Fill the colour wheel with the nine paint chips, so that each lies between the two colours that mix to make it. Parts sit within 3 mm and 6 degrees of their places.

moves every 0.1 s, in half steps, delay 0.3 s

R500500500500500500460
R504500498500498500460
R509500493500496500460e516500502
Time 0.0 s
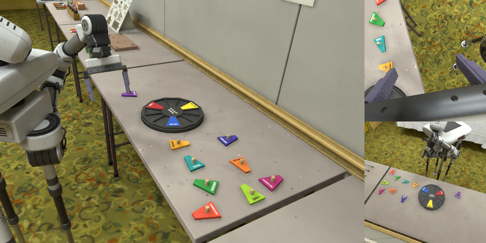C532 R441611463521592467409506459110e370615521

R526500479500494502500e545500507
R547500465500490502500e573496508
R561500453500486502460e599494506
R567500445500486500460e608494499
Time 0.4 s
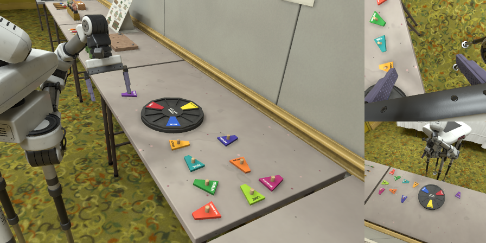C532 R442611462522592468410506457106e372615521

R570502442500488500461e609494489
R572502442500488500500e615498482
R572500442500486500500e610498474
R573500444500486500500e589488469
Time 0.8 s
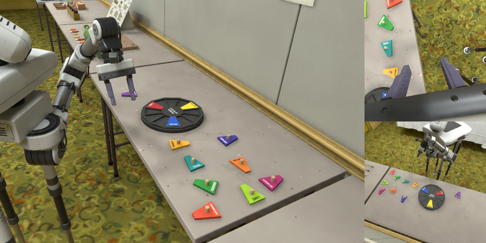C532 R455611451523592470414505449048e391613522

R573500444498486500500e570478462
R570500442498488500500e574482458
R571500444500488502500e570482455
R573500444500486502500e557474452
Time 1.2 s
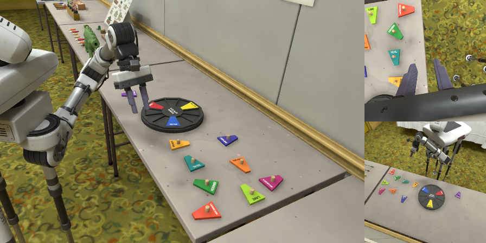C532 R471611439525593472419504441031e413612516

R571508444500486500500e563490453
R570520442500488498500e570506455
R573544444498488500500e568520459
R571568444498486500500e570536462
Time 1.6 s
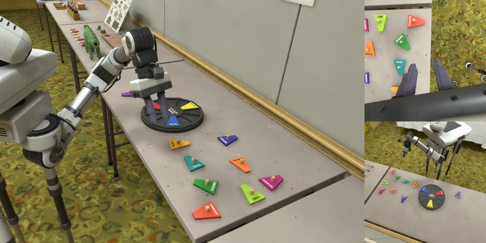C532 R486611427526593475426503433031e428607507

R570584442500486500500e565540465
R570592442500488500500
R569592445498488500500
R567592447498486500500
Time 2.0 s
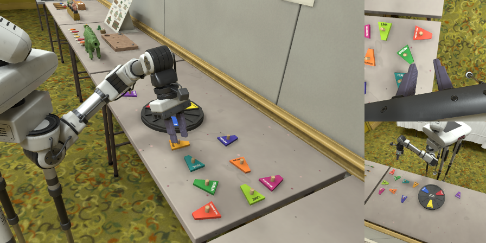C532 R502622415528593477433502426031e443611497

R559594454498486500500
R548594463498488500500
R532590477500488500500
R517584488500490500500
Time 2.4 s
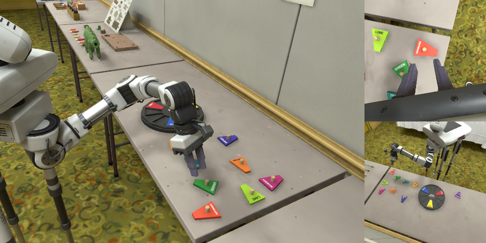C532 R516641403529593479440501420031e454617489

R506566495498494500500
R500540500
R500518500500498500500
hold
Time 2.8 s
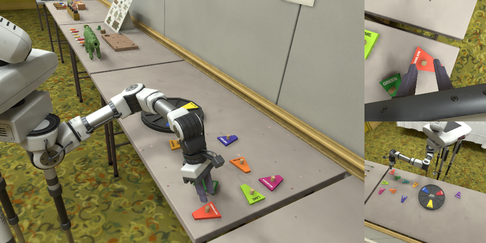C532 R523660399530593481447500415031e460623485

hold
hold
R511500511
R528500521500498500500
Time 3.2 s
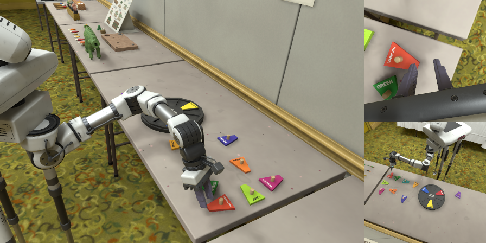C532 R523663399530593482448500415031e460626486

R548502533500496500500
R558504540500496500500
R548508533500496498500
R528508519
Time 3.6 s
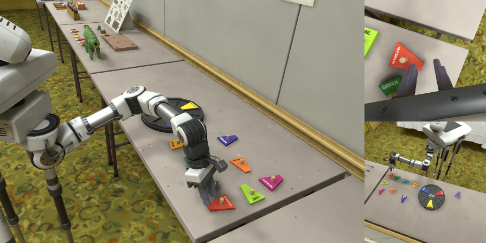C532 R527663402531593482449500414031e460626486

R511506509
hold
hold
hold
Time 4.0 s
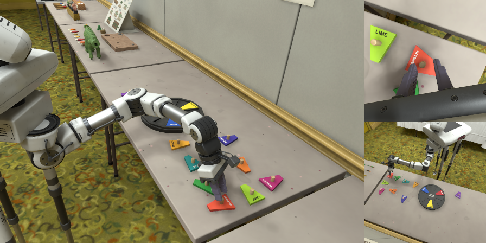C532 R535665408532593482451500413031e461628486

R496514500
R494530503500498500500
R494542505
R494546505
R496542502
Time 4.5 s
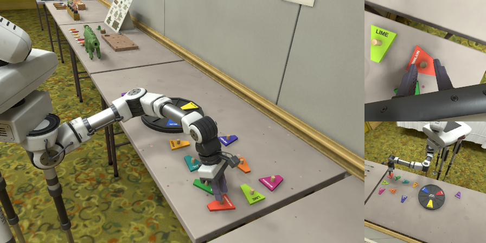C532 R535666408532593482451500413031e461629487

R498534500
R498530500500500502500
R498534500
hold
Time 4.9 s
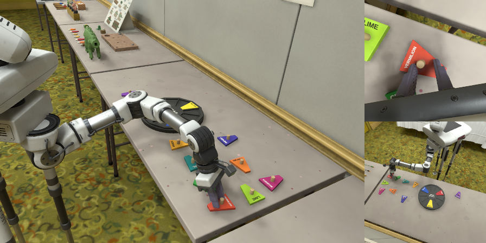C532 R534674409532593482451500413031e460633489

hold
R500524500
R500514500
R502504500
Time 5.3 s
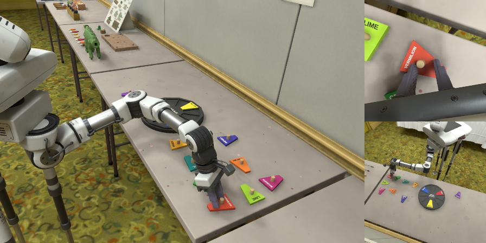C532 R534674409533592481452500413031e460633489

R504498500
R508496499
R512496501
R512496501
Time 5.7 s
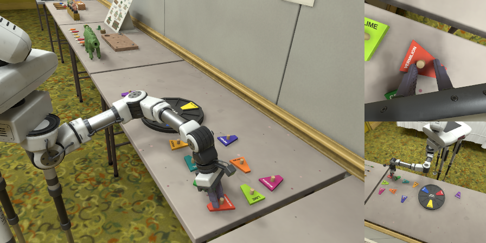C532 R534674409532593482451500413031e460633489

R510500501
hold
R502500500
hold
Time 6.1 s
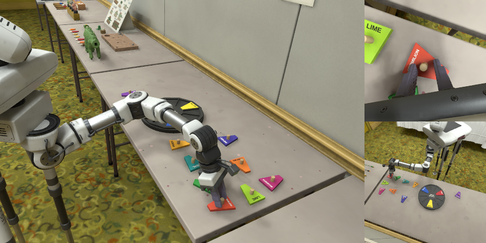C532 R537673409531593482451500413031e461632488

hold
R500500500500500500469
hold
hold
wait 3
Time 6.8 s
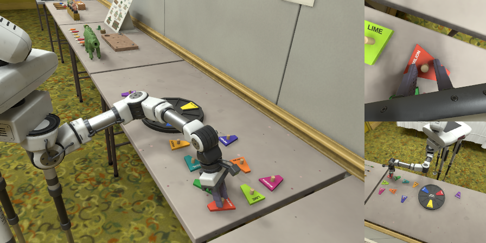C532 R537673409532593482451500413031e461632487

hold
hold
R500482500
R498460504500496500500
R496438521500486500500
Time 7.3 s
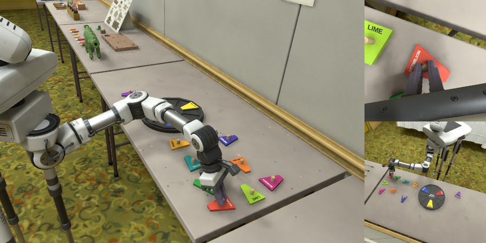C532 R537673409532593482451500413012e461632487

R490430541500476500500
R479444573500470500500
R468466600500468500500
R462484617500468500500e435492573
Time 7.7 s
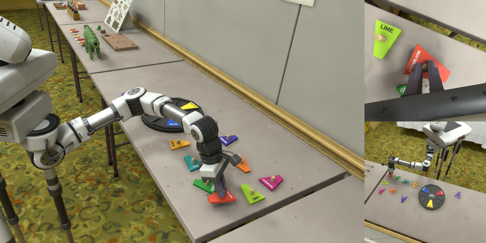C532 R536664412533593484457500410012e460628487

R458494621500466502500
R460500621500466502500
R460500621500466502500
R458500621500466500500
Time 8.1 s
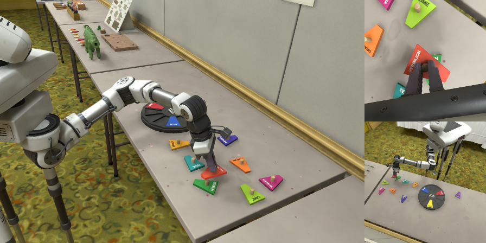C532 R529657433536593493480500402012e449623499

R458500621500466500500
R458500621502468502500
R460500621502468502500
R460500621500466500500
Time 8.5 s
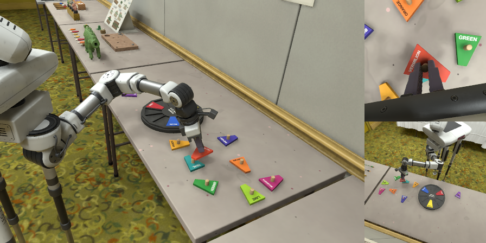C532 R520657459536593501505499400012e433622512

R458500621500466500500
R456500621500466500500
R458500621500466502500e438508519
R458500621502466502500e443510516
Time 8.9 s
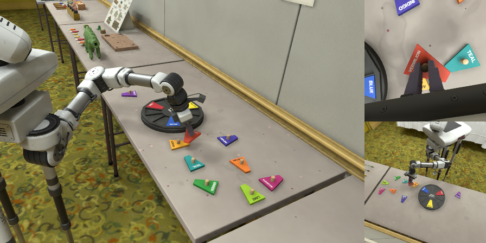C532 R511657485535593510530500404012e416622520

R458500621502466500500e445506512
R456500619502466500500
R458500619500466500500
R458500621500466500500
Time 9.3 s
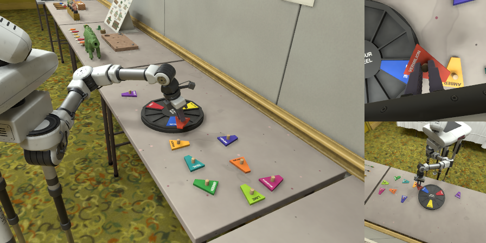C532 R502657511530593519553500415012e402624525

R456502621502466502500
R456502619502466502500
R458502617502468500500
R461506611502468500500
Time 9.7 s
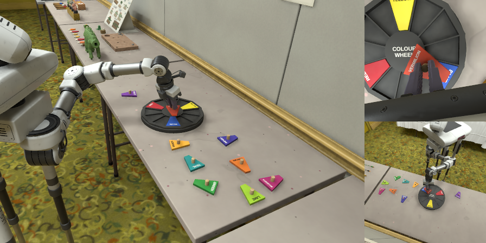C532 R493657537525593525572500431012e392625526

R466514596502466500500
R473526569502468500500
R482534542500472500500
R492530521500482500500
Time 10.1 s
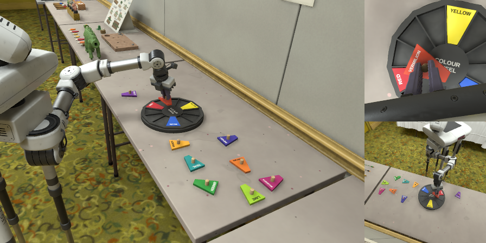C532 R484658561517593531587500450012e388625527

R499518506500492500500
R500506500
hold
hold
